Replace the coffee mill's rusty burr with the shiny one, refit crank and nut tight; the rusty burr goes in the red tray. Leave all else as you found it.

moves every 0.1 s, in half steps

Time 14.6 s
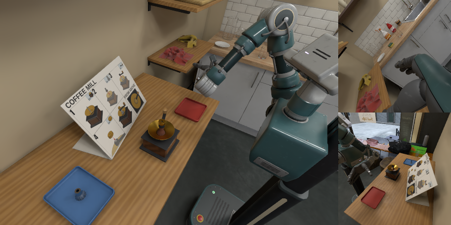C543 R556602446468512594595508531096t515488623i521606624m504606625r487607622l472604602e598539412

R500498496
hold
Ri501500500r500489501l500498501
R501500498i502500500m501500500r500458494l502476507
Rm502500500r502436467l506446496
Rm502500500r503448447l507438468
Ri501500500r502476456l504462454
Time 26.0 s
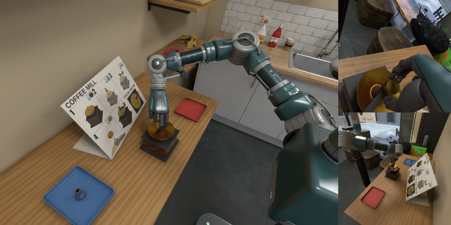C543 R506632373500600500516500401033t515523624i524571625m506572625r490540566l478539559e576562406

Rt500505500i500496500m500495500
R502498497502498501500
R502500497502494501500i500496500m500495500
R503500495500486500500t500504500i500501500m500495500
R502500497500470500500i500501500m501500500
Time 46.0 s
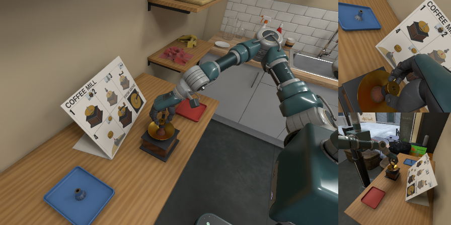C543 R506631372500600500400500492022t514528624i524564625m507566626r490543556l478541551e600561415

hold
Rt498512497i499494498m499493498
R502500501500504500500t499505499i500497499m500497499
R502500501500510500500t500499500i500501500m501500500
R503500499500520500500t500499500m500501500
R501500498500542500500t499498500i499501500m500502500
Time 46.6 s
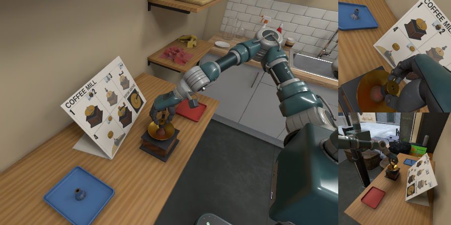C543 R506631372500600500400500499025t514526624i525566626m508567626r490543556l478541551e600561415

R502500497501566498500t499498500i499502500m500502500
R500498493501590498500t500497500i500502500m500503500
R499498495500608500500t500498500i500502500e418460455
R499498495500618500500t500499500
R499498497500620500500t501500500i500502499r500498504l500499502
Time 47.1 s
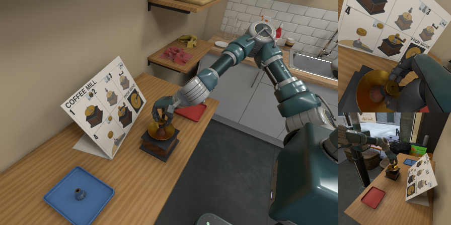C543 R506631373500600500429500570031t514524624i524569626m507571626r490543556l478541551e584553406

R501500498500620500500m499500499r500499503l500498505
R501500498500620500500r500498507l500499504e412498440
R502500497499622497500r500500504
R503500495499622497500r500500504l501500502
R502500497498620499500r500500502e442524460
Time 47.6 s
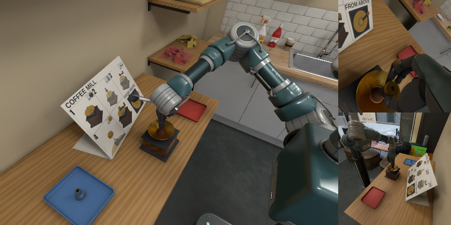C543 R506631373500600500525500597032t514523624i524571625m506570625r490541563l478540556e563554393

R502500497498620499500r500499503
R502500497498620499500r500500502l500500502
R500500496498620499500r500500502
R500500496500618500500r500500501l500500502e484530500
R502500497500618500500
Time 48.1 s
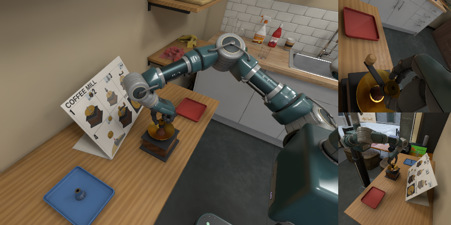C543 R506631372500600500596500527032t515523624i524571625m506571625r490541566l478540559e555561389

R502500497499618502500
R501500498499620502500e525514533
R501498498500620500500
R501498498498620499500
R502500497497618501500
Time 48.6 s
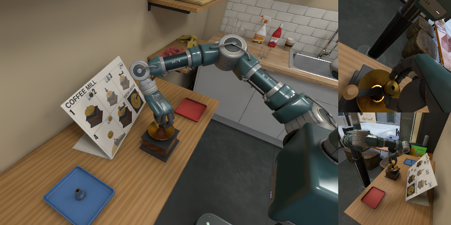C543 R506631372501600501572500431032t515523624i524571625m506571625r490541566l478540559e563564397

R504500498499620502500e579486555
R504498498499620502500
R504498498499620502500e600488551
R502498497499618502500e600496546
R503498495501618503500
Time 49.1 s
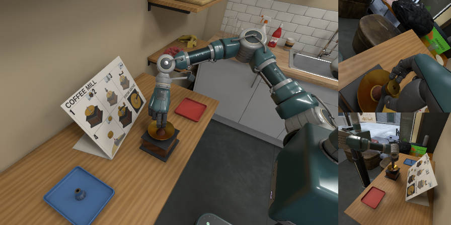C543 R506631372501600500477500403032t515523624i524571625m506571625r490541566l478540559e585561410

R501498494501620503500
R501498491501612503500
R502496492498572503500
R501496494501528503500
hold
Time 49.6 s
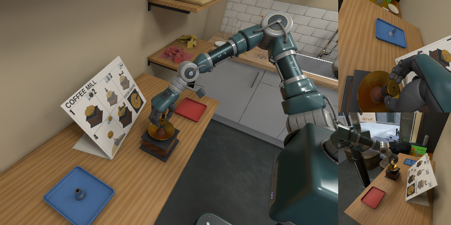C543 R506631372500600500417500444032t515523624i524571625m506571625r490541566l478540559e596546406

R500500500502500501500
hold
R503498495
hold
Rt500504500i499497500m500495500
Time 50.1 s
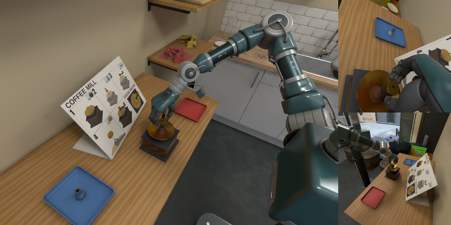C543 R506631372500600500417500444032t515523624i524571625m506571625r490541566l478540559e596545406

R502500497500498500500
R502500497500494500500t500504500i500497500m500495500
R501500498500486500500t500499500i500497500m501500500
R500500496500470500500i500497501e500558532
R501500498501448498500i500497501
